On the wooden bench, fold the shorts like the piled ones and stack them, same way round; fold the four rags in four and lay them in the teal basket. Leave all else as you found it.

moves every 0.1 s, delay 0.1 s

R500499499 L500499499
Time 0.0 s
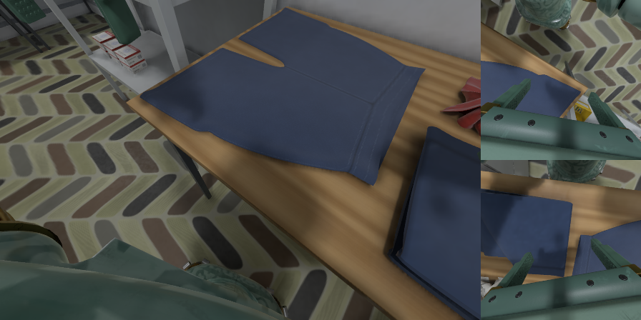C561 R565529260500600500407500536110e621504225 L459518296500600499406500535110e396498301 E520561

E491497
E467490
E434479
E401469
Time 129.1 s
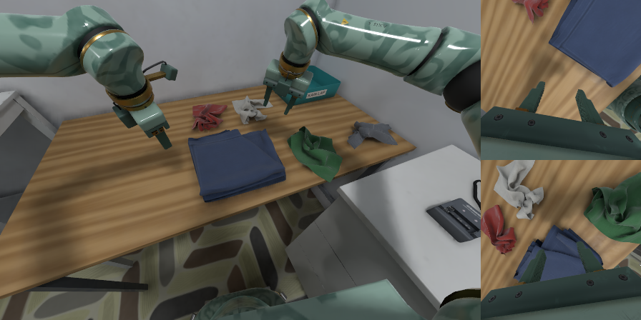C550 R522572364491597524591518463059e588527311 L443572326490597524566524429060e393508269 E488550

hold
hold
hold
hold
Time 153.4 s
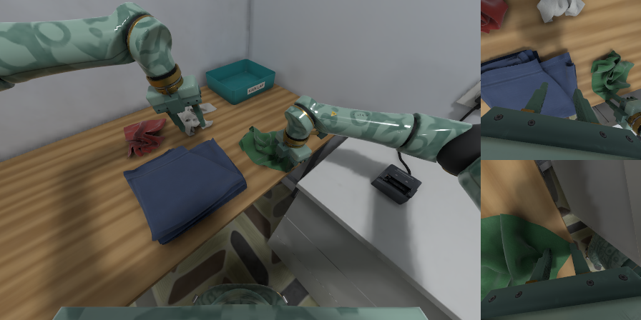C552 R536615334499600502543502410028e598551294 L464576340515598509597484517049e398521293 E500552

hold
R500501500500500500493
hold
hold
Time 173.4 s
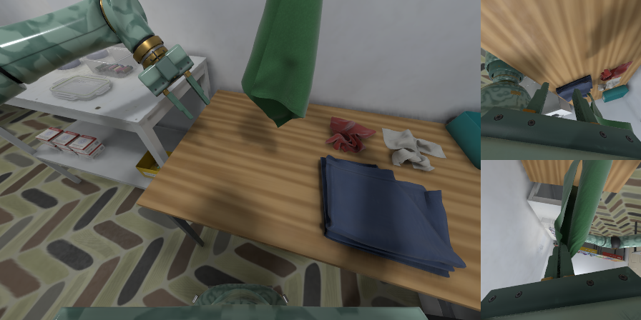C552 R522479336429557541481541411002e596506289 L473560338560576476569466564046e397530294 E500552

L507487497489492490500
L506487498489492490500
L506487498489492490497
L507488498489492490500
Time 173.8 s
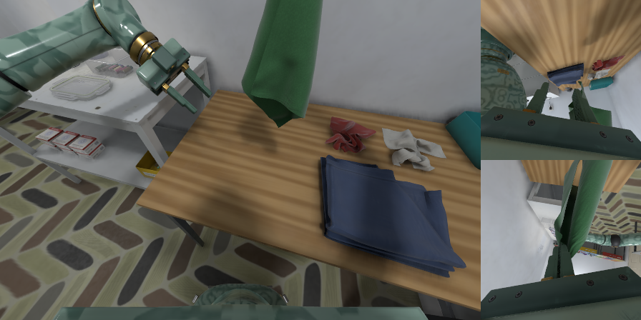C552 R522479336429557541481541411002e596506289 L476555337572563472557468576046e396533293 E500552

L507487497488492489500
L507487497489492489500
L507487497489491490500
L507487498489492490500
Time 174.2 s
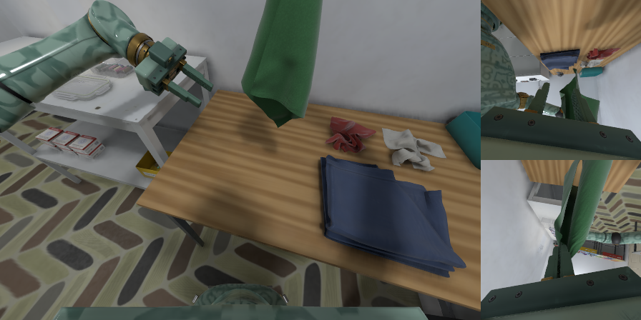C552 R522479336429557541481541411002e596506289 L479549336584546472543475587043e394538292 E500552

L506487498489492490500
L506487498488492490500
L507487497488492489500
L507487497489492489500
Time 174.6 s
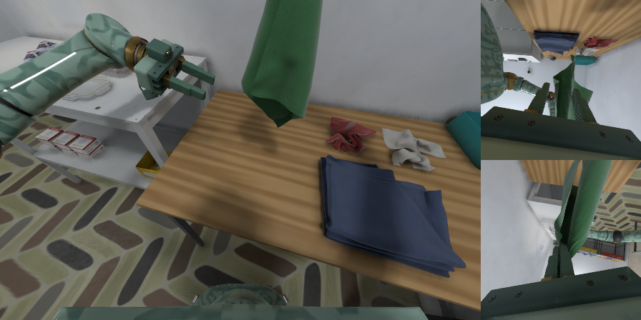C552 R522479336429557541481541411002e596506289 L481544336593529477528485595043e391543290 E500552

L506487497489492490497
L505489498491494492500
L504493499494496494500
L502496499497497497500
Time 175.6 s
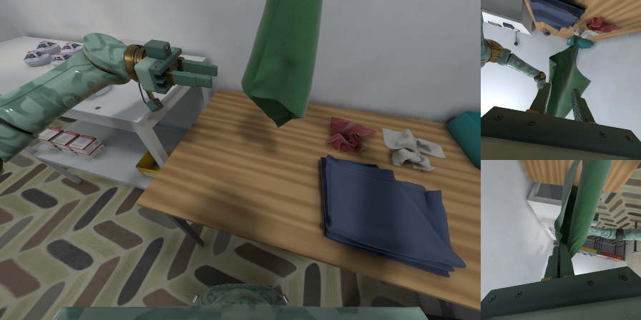C552 R522479336429557541481541411002e596506289 L485538335599509486514500599040e388549286 E500552

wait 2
L508500494500500498500
L516502488500499497496
L524503484499498495500
L529502483499497494500
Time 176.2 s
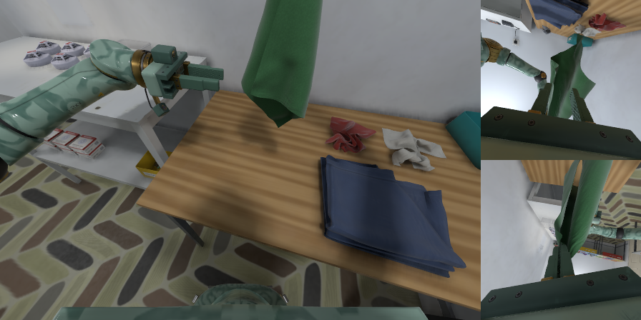C552 R522479336429557541481541411002e596506289 L489539332599506487513500599036e388551286 E500552

L531502486500498495500
L529500489
L528500492
L526499495
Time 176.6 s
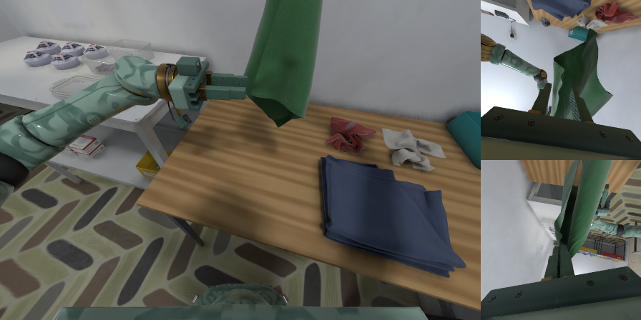C552 R522479336429557541481541411002e596506289 L503540326599500489511500599036e392555288 E500552

L521499498
L514499500
L506500500
hold
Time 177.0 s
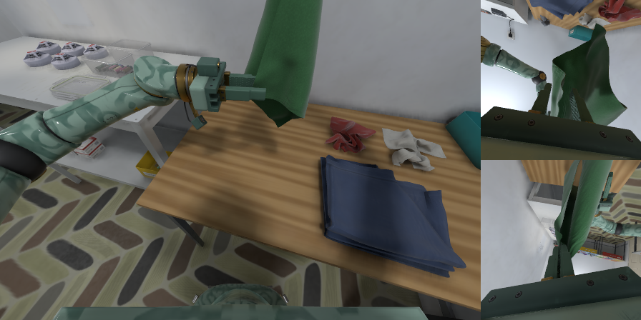C552 R522479336429557541481541411002e596506289 L511540326599500489511500599036e397555292 E500552

hold
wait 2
L500499499500500500482
hold
hold
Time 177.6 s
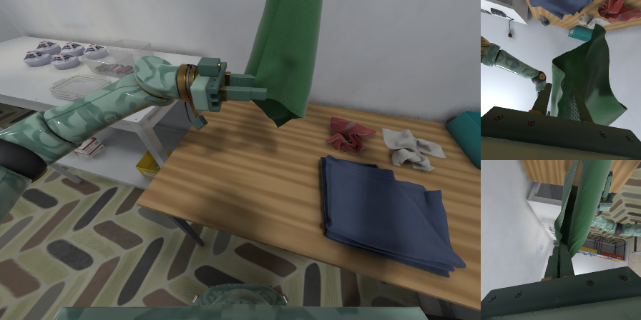C552 R522479336429557541481541411002e596506289 L511540326599500489511500599022e397555292 E500552

hold
L500500500500500500482
hold
hold
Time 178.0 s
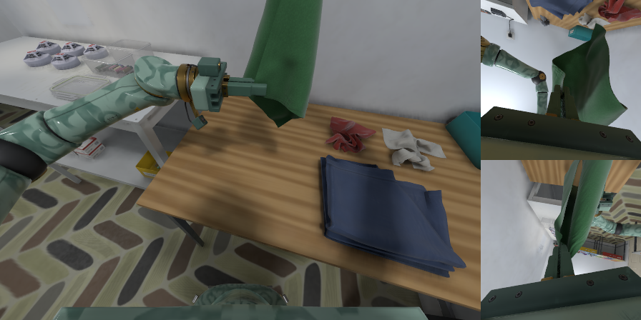C552 R522479336429557541481541411002e596506289 L511540326599500489511500599002e397555292 E500552

L500499499
hold
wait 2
R503501494499502500500 L497499501502501502500
R505503489498504499500 L493499503504502506500
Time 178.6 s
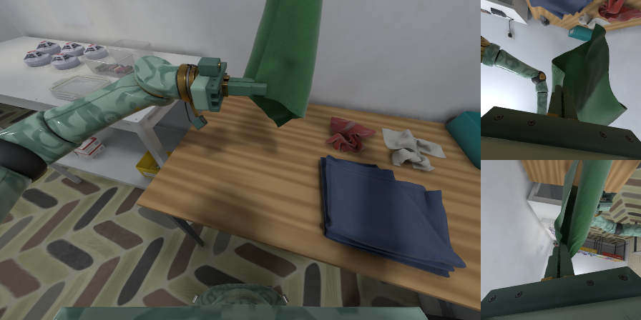C552 R522479336430558541480540411002e596506289 L511540326599501489511500599002e398555292 E500552

R508505483497506498500 L489500505506503510500
R509508478495508498500 L486499506508504512500
R508510477495508498500 L485499507509505513500
R507512478495508498500 L484500507510505514500
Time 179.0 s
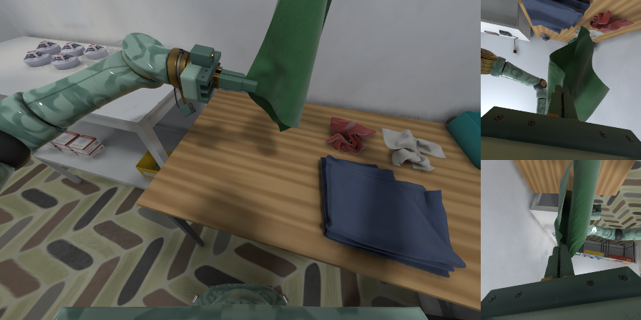C552 R526482328435561546472536411002e600507286 L505540328598516485516492598002e396547293 E500552

R507515478495508498500 L484500507510505514500
R506517478494508497500 L484499507509505513500
R504519479494508497500 L485499507509505513500
R501521479495509498500 L484499507509505514500
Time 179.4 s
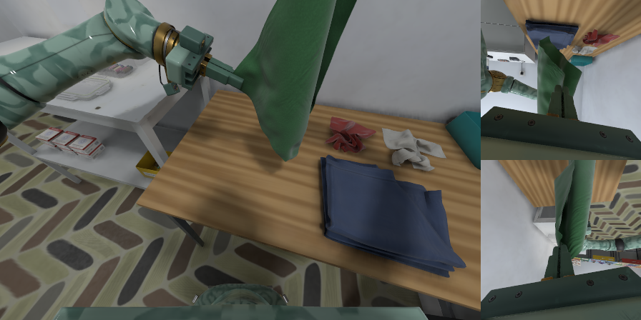C552 R529490318445568549461530413002e606507282 L498540332590540482528481594002e397534294 E500552

R500523481495509498500 L484499507509505514500
R499524482495508498500 L485499507509505513500
R498527482494508498500 L485500507510505513500
R497528483494508498500 L484500507510505514500
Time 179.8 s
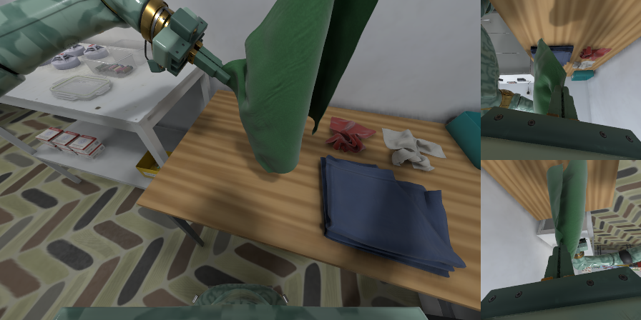C552 R528499311453572551451526417002e608509281 L491539335580557482538476590002e399527294 E500552

R496529484495508498500 L484499507509505514500
R494531485495509497500 L484499507509505514500
R492532487495509497500e489506512 L484499508510504513500
R490532488495508498500 L484499507509504513500
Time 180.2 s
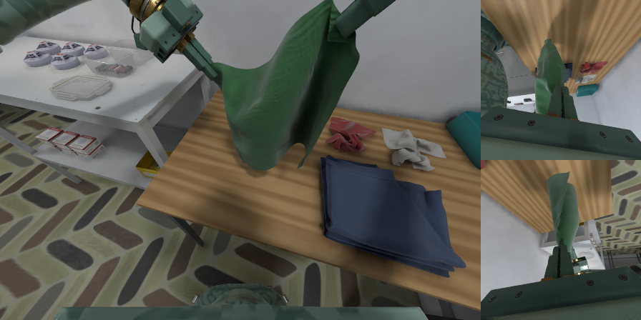C552 R526513305462577551441522423002e607511282 L484540338565575486549473583002e402518294 E500552

R489533489495508498500e468528532 L485500507509505513500
R488533491495509498500e464531533 L485500507509505513500
R486533494495508498500e466526525 L485499507509505513500
R484533494496508498500e469522519 L486498506509505513500
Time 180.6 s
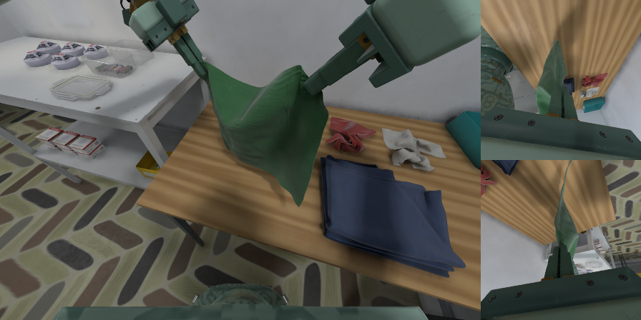C552 R520529301472583549431518430002e593523296 L477539342547588494561473574002e405509292 E500552

R487527495497507498500e475518514 L489499505507503510500
R490520497498505498500e482512509 L492499503505502507500
R495510498 L496500501502502504500
R498503499499501500500
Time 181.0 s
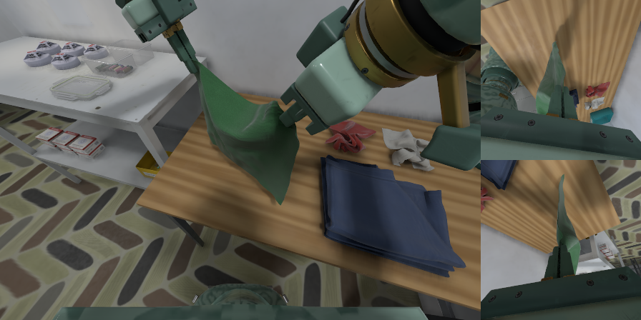C552 R516538300478585548426517435002e585528300 L473539344537593499567474570002e407505292 E500552

hold
L500499499
hold
hold
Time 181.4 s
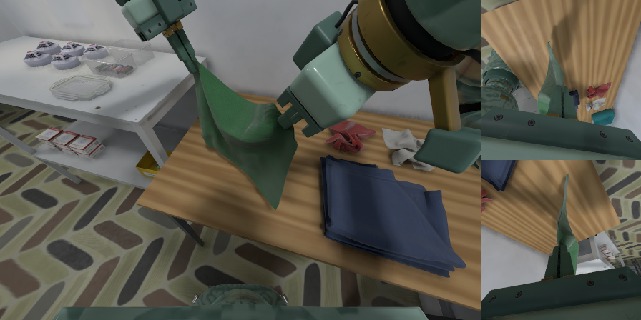C552 R516539299477585547426516435002e584529301 L473539344536593499567475569002e407505292 E500552

hold
hold
hold
hold
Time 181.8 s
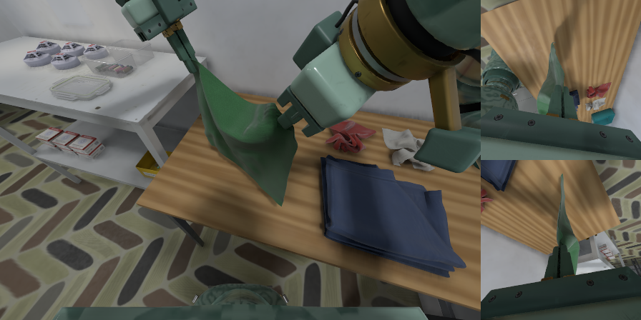C552 R516539300477585547426516435002e584529301 L473539344536593499567475570002e407505292 E500552

hold
hold
hold
hold
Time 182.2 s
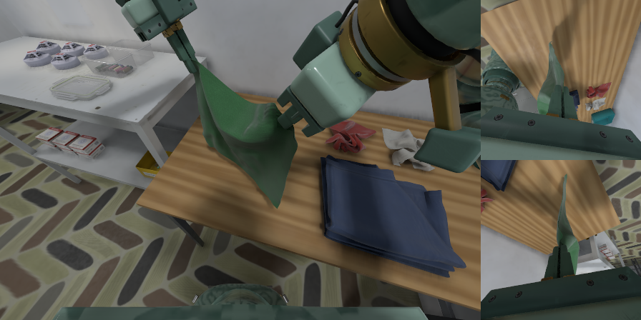C552 R516539300477585547426516435002e584529301 L473539344536593499567475570002e407505292 E500552

hold
hold
hold
hold
hold
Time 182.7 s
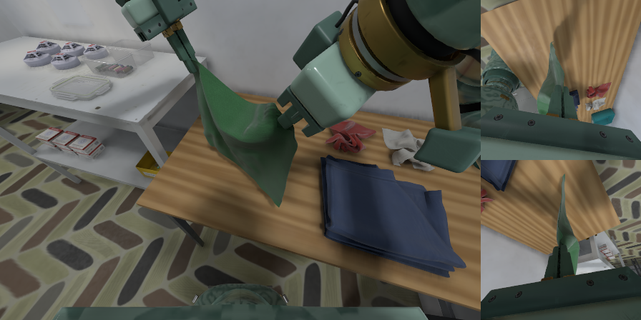C552 R516539300477585547426516435002e584529301 L473539344536593499567475570002e407505292 E500552

hold
hold
hold
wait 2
R502506500 L501506500501500500500
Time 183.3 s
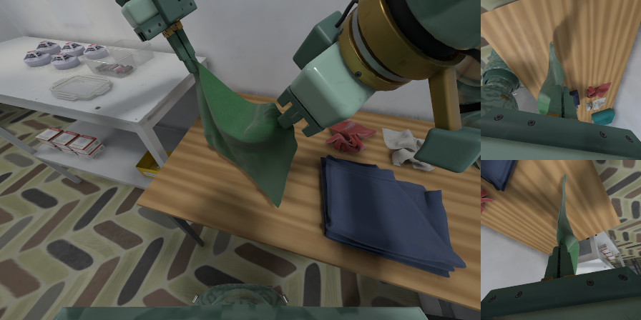C552 R516539300477585547426516435002e584529301 L473539344536593499567475570002e407505292 E500552

R503514501499500499500 L501514502502499499500
R505522502 L503521504503499498500
R508526504499500499500 L505526507503500498500
R511525506499500499500 L508526509503500498500
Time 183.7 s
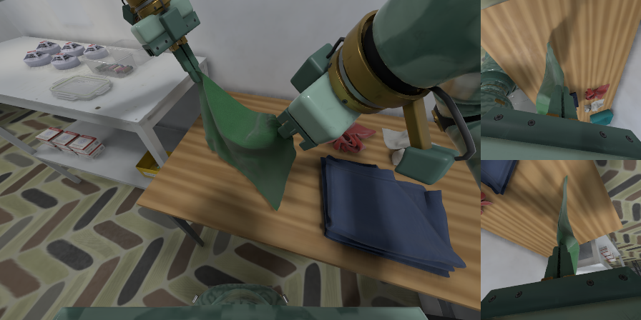C552 R517546301478586546426517435002e586534300 L474546345538593502566471569002e405508292 E500552

R513524509499500499500 L511524511504500499500
R514521512 L514521513504499499500
R516520515e525519485 L517520515504499499500
R518519516e526516483 L518518516504499499500
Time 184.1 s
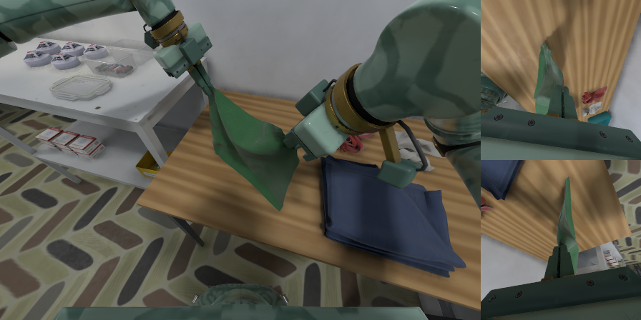C552 R523556306479587545426517434002e594545297 L479557351539592507565467569002e407515296 E500552

R518519517e524518482 L519518517504499498500
R517519516 L518519516504500498500
R517519515 L517519516505500498500
R517519515500500500500 L517519515505499498500
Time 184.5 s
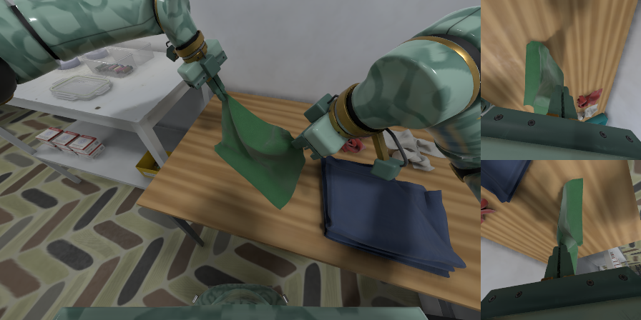C552 R531565313479587545426517434002e604553289 L487566358541590512564462567002e414520300 E500552

R517519516 L517519516505499498500
R516519515 L517519516505499498500
R516519515 L516519515505499499500
R516519515 L516519515505499499500
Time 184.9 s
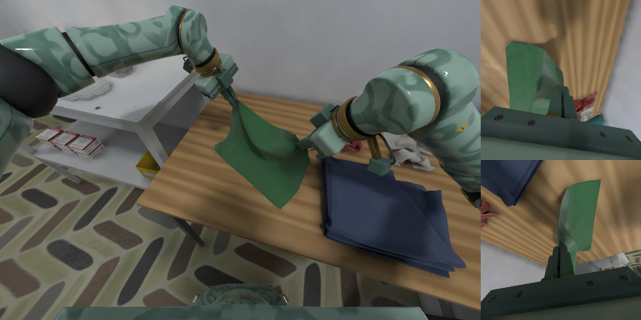C552 R538574320479587545427517434002e611560281 L495574366543588519562456565002e420526303 E500552

R517518516 L517519516505499498500
R517518516 L517518516505499498500
R517519516 L517518516506499499500
R517518516 L517518516506499499500
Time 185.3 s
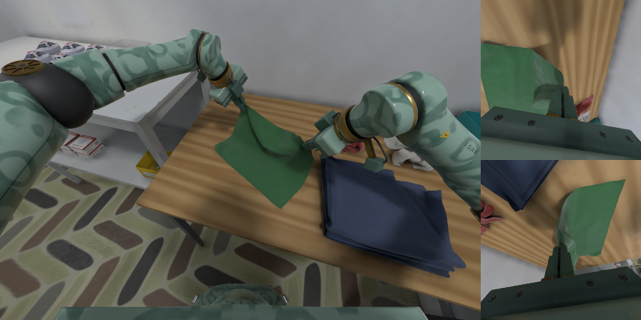C552 R546582328479587545426517434002e615566274 L502583373545586525560450563002e428533305 E500552

R516517515 L517518515505499498500
R513514512 L514514513505499499500
R510510508 L509509509504499499500
R505504504 L504504504
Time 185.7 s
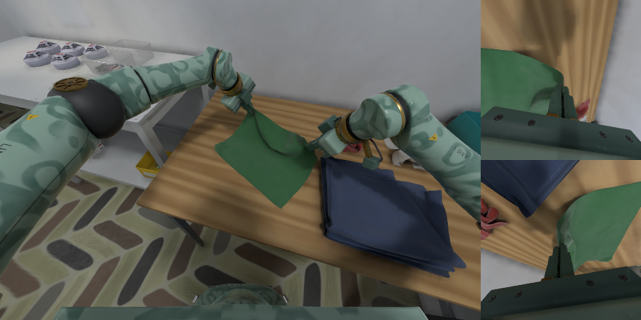C552 R552590334479587545426517434002e617569268 L509590379545583532558445560002e438539305 E500552

R501501501 L501501501
hold
hold
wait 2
R497496495500499499500 L495496497
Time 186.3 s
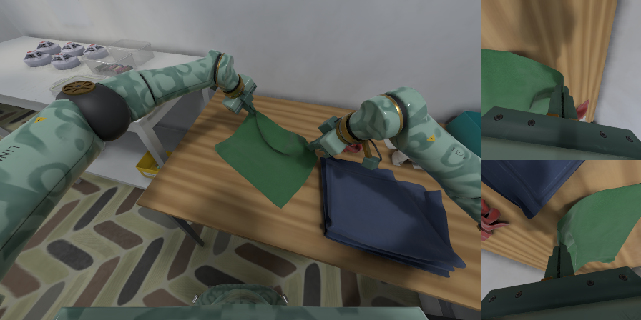C552 R553591335480587545426517435002e617570268 L509591380546583533558444559002e439540305 E500552

R493494490500497497500 L490493494500501499500
R489492485500496495500 L484492490500503499500
R486492482500494494500 L480492487500504498500
R485494481501493493500 L478494485500504498500
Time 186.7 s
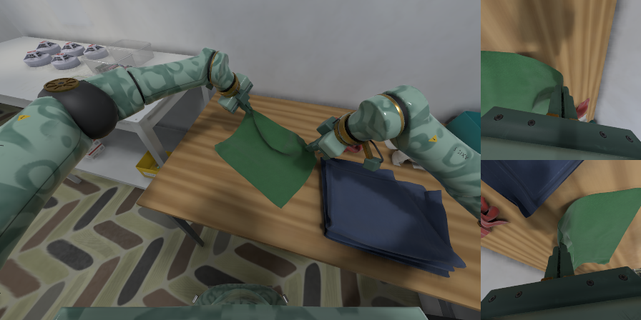C552 R550588331482587545430520432002e617568270 L506589378547582532559444558002e433539305 E500552

R484498480501493493500 L479497485500503498500
R484501479500494493500 L480500484501503498500
R483503479500493492500e493487515 L480503483501504498500e470499492
R483505481500493492500e494481517 L480506483501504499500e473501491
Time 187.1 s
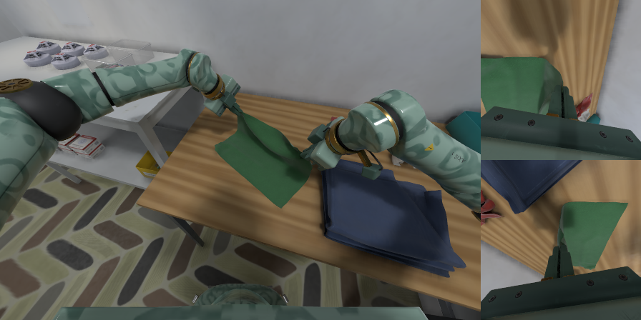C552 R543587323486589544439528426002e614565275 L496588371551580531560441555002e418538303 E500552

R484508482499493493500e493480517 L481508484501503499500e475505491
R485511482499492494500e492483515 L483511485501503498500
R486514484499492494500e490485515 L484514485501504498500
R487517485499492493500e488486515 L486517486502504498500
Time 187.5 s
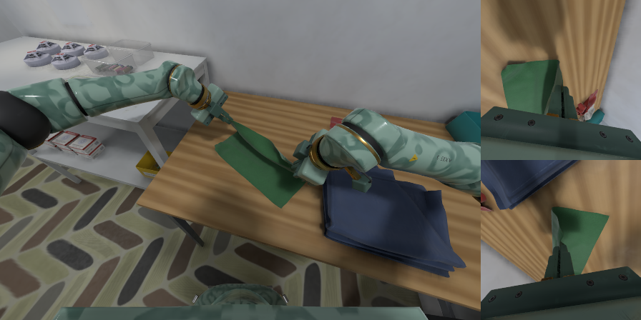C552 R536592314492590543453535419002e610556283 L487592364555579529561439550002e404541298 E500552

R488519487498492493500e487487515 L487519487502503498500
R490520488498491493500e487491513 L489520489501504498500
R492520490498491494500e488495510 L491521491501504499500
R494518493498493495500e490496508 L493518493501503500500
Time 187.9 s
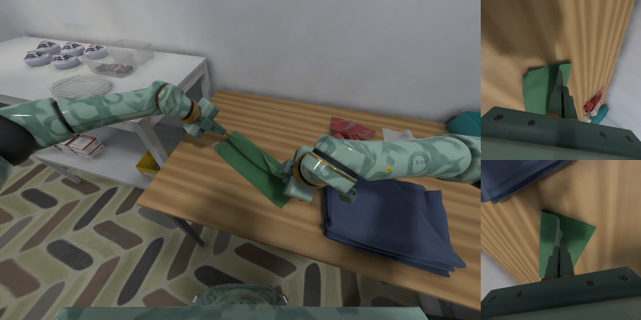C552 R531599309496591541466537414002e606552288 L482600359558577528562436546002e399546295 E500552

R496513495498495496500e492498506 L495513495500502500500
R498506497499497498500e496499503 L498507497
hold
hold
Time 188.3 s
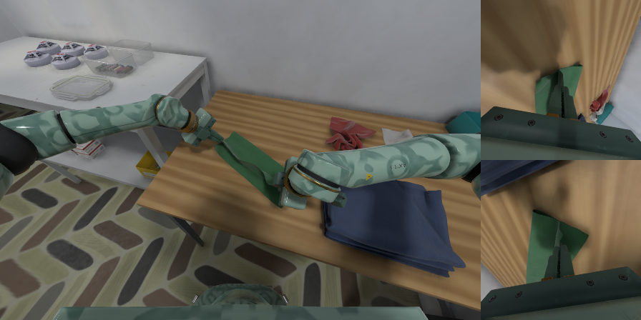C552 R529605307499592538475537410002e602551291 L480606357559576526563436544002e397549293 E500552

hold
hold
hold
hold
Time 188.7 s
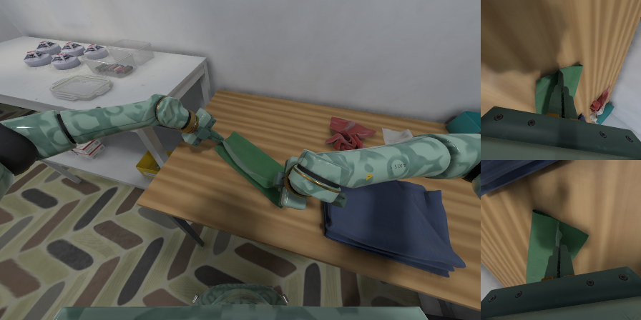C552 R529605307499592538475537410002e602551291 L480606357559576526563436544002e397549293 E500552

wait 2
R499504499497497499500 L499503499501501500500
R497508499495495498500 L498507497
R496512499492492498500 L497510496501502500500
R497514497489490497500 L497511496502502501500
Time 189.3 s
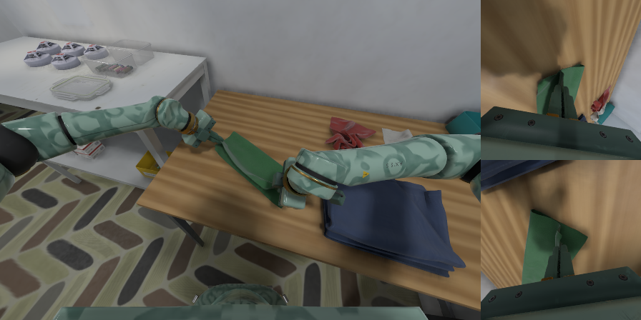C552 R528608307499594533480532407002e601553291 L480608356559576526564436543002e397551293 E500552

R498512496488489496500 L497509496502502501500
R498510496488490496510 L497506497502502500510
R498507495489493498508 L498501498501501500507
R499504494491497499507 L498498498500500500504
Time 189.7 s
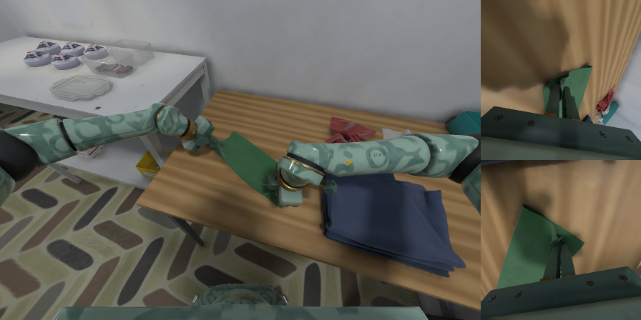C552 R527613306500598517495517402012e600553292 L479612355560576526565435539012e396552292 E500552

R500502494493499500500 L498495498
R500501493494499500518 L496493497500501500505
R500500494495500500500 L491491494
R500499494497500500508 L487489492500500500506
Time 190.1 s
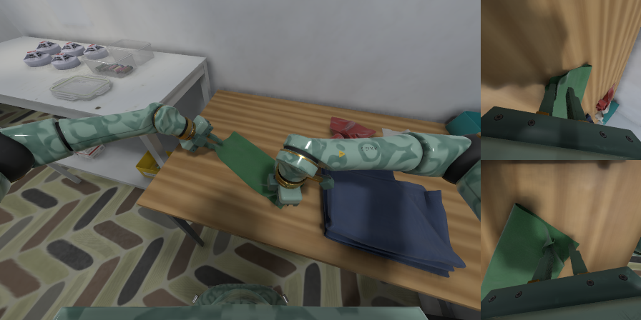C552 R527614303500600505498505400029e599554292 L477610354560576526566435539021e395551291 E500552

R500499494 L487489491
R500499494499500500505 L487489492500500500505
R500499495500501500500 L488489494
R500497497501502500500 L490489495500500500503
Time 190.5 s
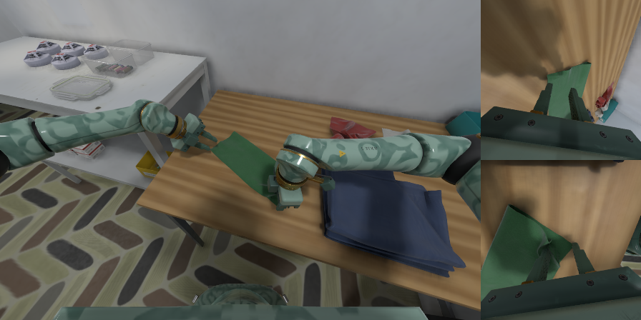C552 R527614301500600502498502400042e599555292 L471605351560576526566435539032e388548286 E500552

R501491499502503500500 L492490495
R500484500503503500500 L493491496
R500483500503502500500 L495492497
R500486499502502500500 L497494498
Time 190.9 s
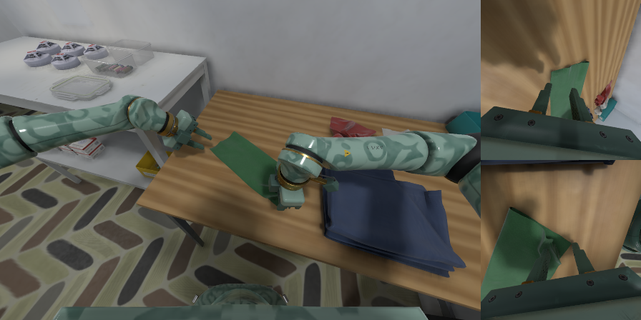C552 R527609300500600506494506400042e600552292 L468601349559576526565435539035e385546284 E500552

hold
R500497500
hold
hold
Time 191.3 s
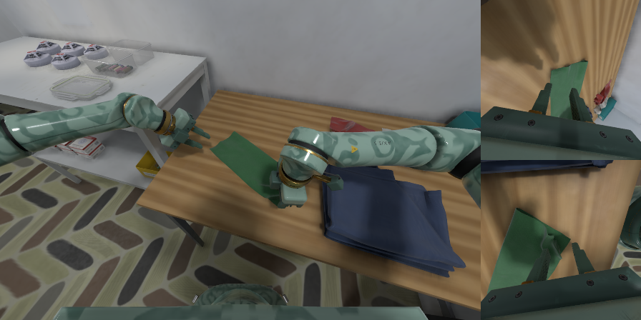C552 R527607300500600507493507400042e600551292 L467600349560576526566435539035e384546284 E500552

R498497506500496500503
R495495515499492500506
R492493524498489499500
R489492529498486499503
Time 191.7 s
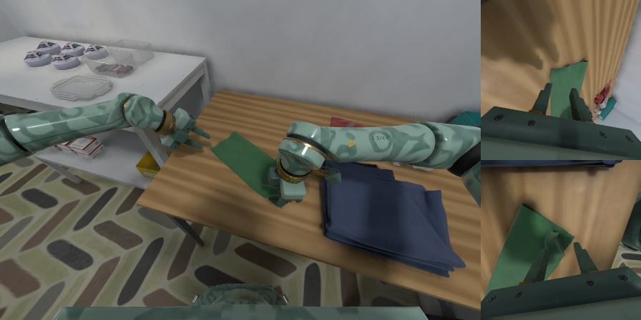C552 R525605305500600505501505400048e597549294 L467600349560576526566435539035e384546284 E500552

R489493530498484500500
R490494529498483500503
R490497527498484499500
R489499526499484499500
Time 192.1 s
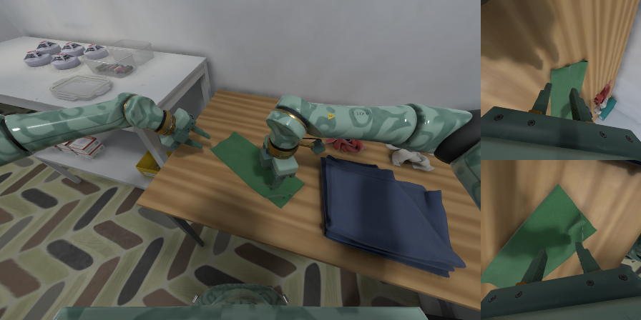C552 R521603316499600502522502402054e592546297 L467600349559576526566435539035e385546284 E500552

R489502526499484500500
R489504526500483500505
R490507525501483500500
R490509523501484500500
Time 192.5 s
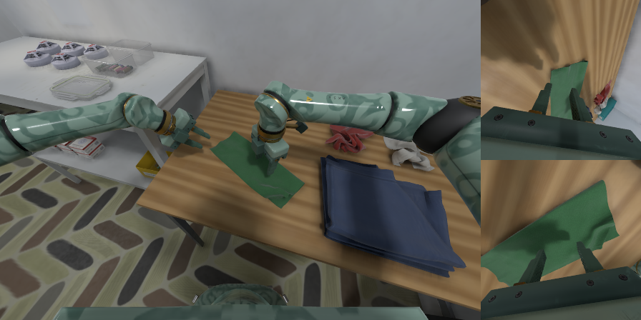C552 R516604328500600499546499411059e584543301 L467600349559576526566435539035e384546284 E500552

R492511518501484500500
R494511513501485500500
R497511507501489500500
R499510502501494500503
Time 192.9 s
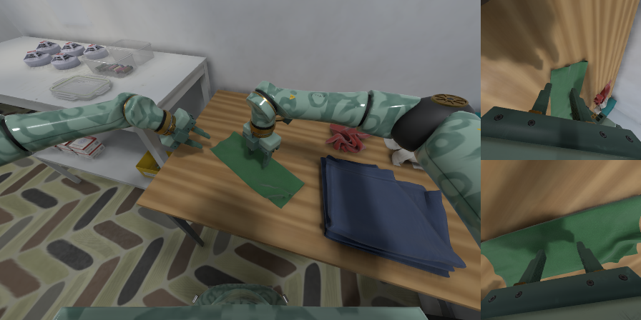C552 R513609336500600500567500426059e576545303 L467600349559576526566435539035e385546284 E500552

R500510499
R500510499500500501500
R500508499
R500506499
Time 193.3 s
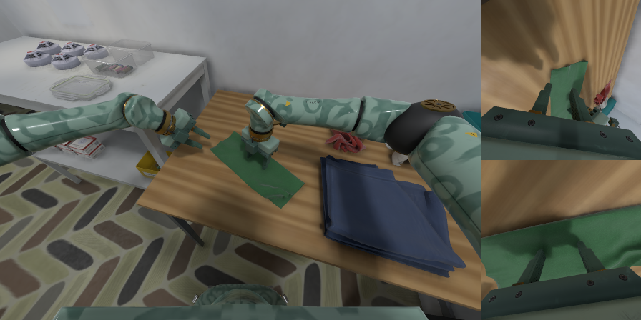C552 R512613337500600500570500428062e576547303 L467600349560576526566435539035e385546284 E500552

hold
R500500500500500500497
hold
hold
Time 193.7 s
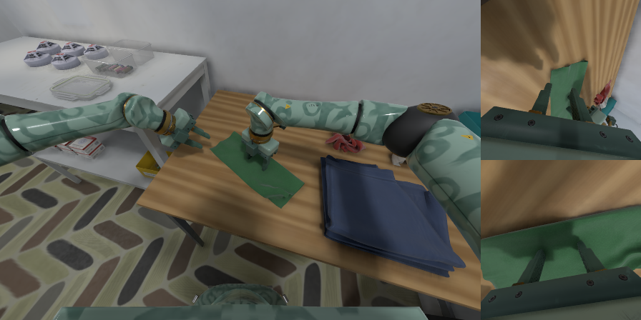C552 R512615337500600500570500428059e576548303 L467600349560576526566435539035e385546284 E500552

R500500499
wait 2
R500500499500500500497
R500501499500500500496
hold
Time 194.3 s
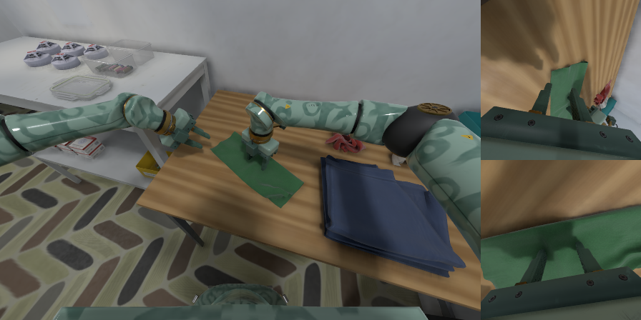C552 R512615337500600500570500428055e576548303 L467600349560576526566435539035e385546284 E500552

hold
R500501500500500500495
hold
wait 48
R500501500500500500492
